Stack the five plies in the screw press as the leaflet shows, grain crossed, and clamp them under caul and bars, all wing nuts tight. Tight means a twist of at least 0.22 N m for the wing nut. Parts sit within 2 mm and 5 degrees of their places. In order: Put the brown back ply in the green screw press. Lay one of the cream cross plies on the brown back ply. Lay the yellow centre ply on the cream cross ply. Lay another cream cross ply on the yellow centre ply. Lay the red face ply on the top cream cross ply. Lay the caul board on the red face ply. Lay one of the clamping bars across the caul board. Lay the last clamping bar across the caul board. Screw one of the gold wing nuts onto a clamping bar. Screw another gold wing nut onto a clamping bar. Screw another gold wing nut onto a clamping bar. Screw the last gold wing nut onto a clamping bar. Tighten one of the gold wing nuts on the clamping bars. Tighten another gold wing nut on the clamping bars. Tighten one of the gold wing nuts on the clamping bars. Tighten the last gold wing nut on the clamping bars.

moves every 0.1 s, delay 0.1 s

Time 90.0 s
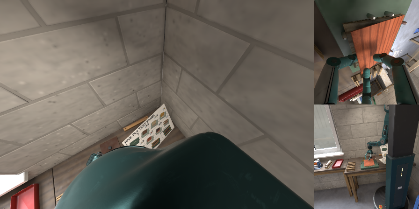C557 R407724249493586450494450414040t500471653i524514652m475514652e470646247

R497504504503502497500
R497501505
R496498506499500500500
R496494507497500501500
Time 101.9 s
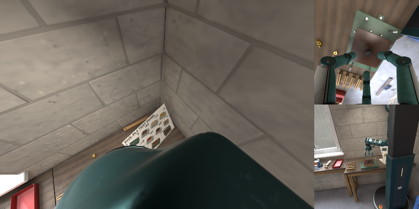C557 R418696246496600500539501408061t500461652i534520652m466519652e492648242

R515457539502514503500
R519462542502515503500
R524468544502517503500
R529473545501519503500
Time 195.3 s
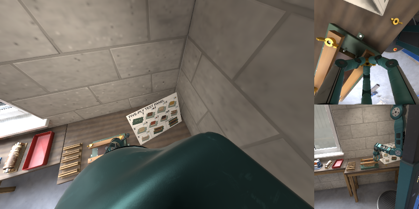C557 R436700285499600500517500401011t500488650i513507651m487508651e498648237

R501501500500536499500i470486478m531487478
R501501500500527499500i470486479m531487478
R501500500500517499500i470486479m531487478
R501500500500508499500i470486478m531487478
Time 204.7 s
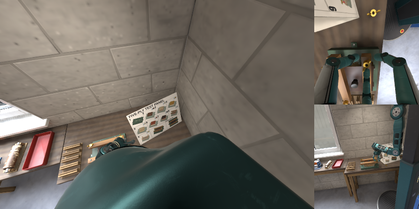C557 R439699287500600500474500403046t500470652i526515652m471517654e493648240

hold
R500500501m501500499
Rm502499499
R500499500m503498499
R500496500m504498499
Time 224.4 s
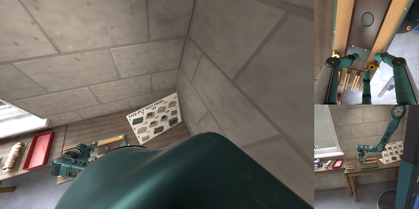C557 R387699277500600500509500400047t500470653i527515653m470517654e453640248

R510501506m505497499
R508501503m506496498
Rm507496498
Rm507496498
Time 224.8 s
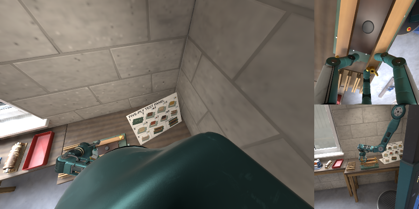C557 R389699278500600500509500400047t500470653i527515653m471517653e456641248

Rm508496498
hold
Rm508496498
R502500501
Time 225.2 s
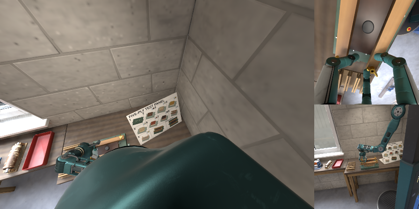C557 R390699278500600500508500400045t500470653i527515653m473516653e456641248

Rm507496498
Rm506496497
hold
R503501499500506500500
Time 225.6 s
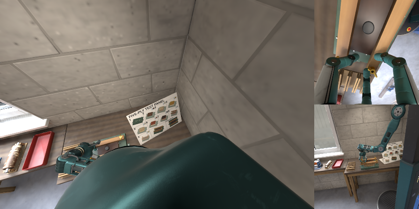C557 R390699278500600500508500400043t500470653i527515653m475514652e456641248

R506502498500512500500
R508501497500515499500
R510500496500516499500m503498499
R510500494500516500500
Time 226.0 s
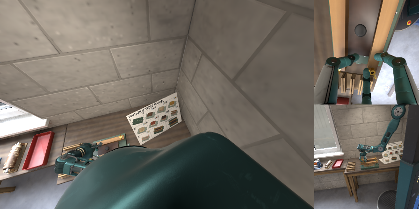C557 R392699277500600500487500401043t500470653i527515653m475514651e455640248

R510500492500516500500
R509500490500515499500m504498500
R508501489500515499500
R507501487499515499500
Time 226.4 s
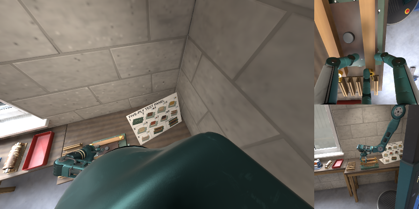C557 R395699274500600501464500407044t500470653i527515653m473515653e454640247

R506501486499515499500
R504501488499510499500
hold
Rm506497498
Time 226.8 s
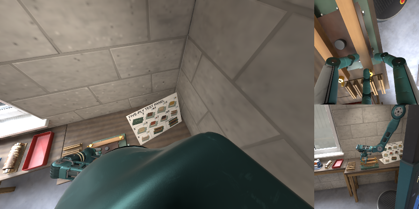C557 R396699271500600500449500414045t500470653i527515653m473516653e453640246

hold
hold
R501501496
R501501498m506496498
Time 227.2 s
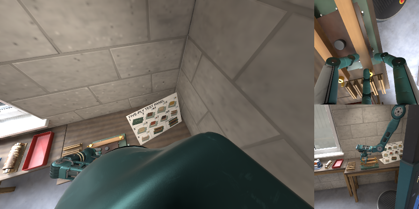C557 R396699271500600500449500414045t500470653i527515653m473516653e453639246

R501498500499498501500
R501494501500499502500
R500488501501497505500
R499481500501495507500
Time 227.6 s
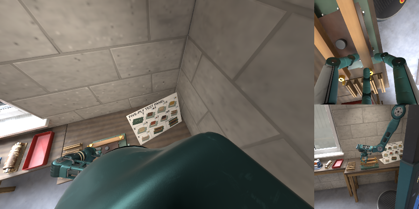C557 R396697272496600500451499413041t500470653i527515653m478513651e455641247

R495482499501489506500m498501501
R490488497501481502500m496502502
R485495496501473499500
R481500496501467496500m497502501
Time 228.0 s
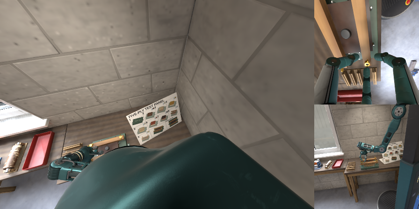C557 R392691271492600500476498403043t500470653i527515653m476514653e457642246

R481502496501467495500m498501500
R483502496501469496500
R488502497501475497500
R492500498501484498500
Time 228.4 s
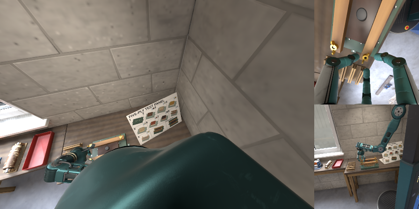C557 R385692269500600499521499402044t500470653i527515653m474515653e455640245

R496500499501492499500
hold
hold
hold
hold
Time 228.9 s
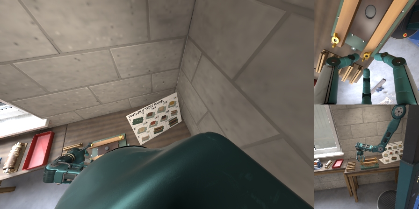C557 R384692269501600500528500404044t500470653i527515653m474515653e454640245

R500501501500498500500
R501502502500495500500
R502504504500491500500
R502506505500488500500
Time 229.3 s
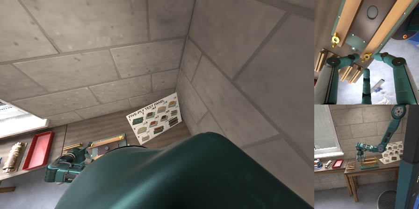C557 R385693270501600501535500406044t500470653i527515653m474515653e456641246

R502509505500489500500
R501511504499492501500
R500512502
R500511502500499500500
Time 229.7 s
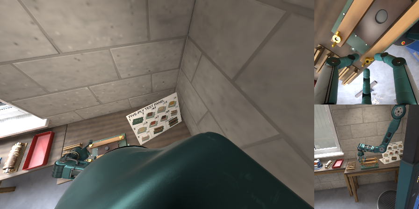C557 R385698272501600500546499411044t500470653i527515653m474515653e458642246

R499507504
R498503507
R498500509
R498500509
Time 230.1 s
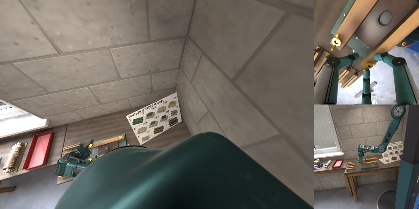C557 R385700274501600500547499412046t500470653i527515653m472516653e457642247

R498500510
R497500511m505497499
R497500511
R497500509m509495498
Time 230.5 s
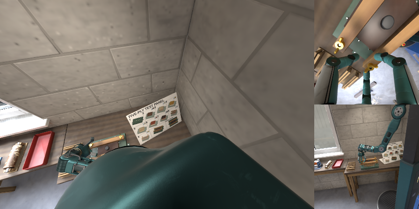C557 R384700277501600499547499412050t500470653i527515653m467519654e456641249

R498499507m511493497
Rm513492497
Rm515491496
Rm516491496
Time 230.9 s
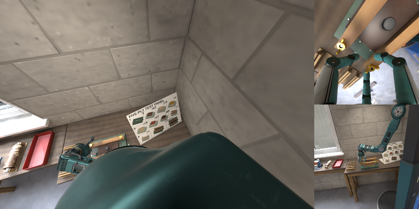C557 R384700277501600499547499412050t500470653i527515653m466519654e456641249

R499500506m517490495
R499499508m518489494
R500498511m519489494
R503498513m520489493
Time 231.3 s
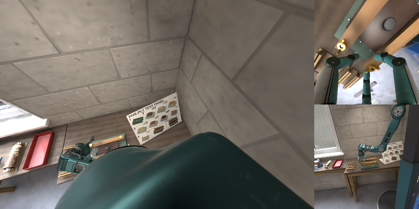C557 R384700278501600499547499412049t500470653i527515653m467519654e457641250

R506498515m521488493
R509499515m523487492
R511499514m526485491
R510499512m529483489
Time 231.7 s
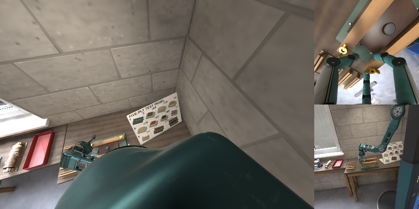C557 R387699281499600499547499412053t500470653i527515653m462522655e460642250

Rm532481488
Rm534480486
Rm536479484
R507500509m538478483
